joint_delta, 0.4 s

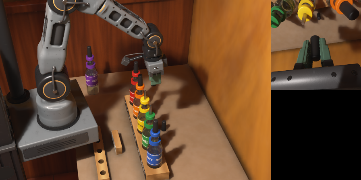R joints 6 6 124 0 43 5, 427 -39 287, 11 -2 -99, 18 98 0, 19. Torso joints 554. Base. Camera -74 -1098 1178, 29 72 -63, 93 -37 0

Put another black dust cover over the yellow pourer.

R523439564502501477496 B500500500
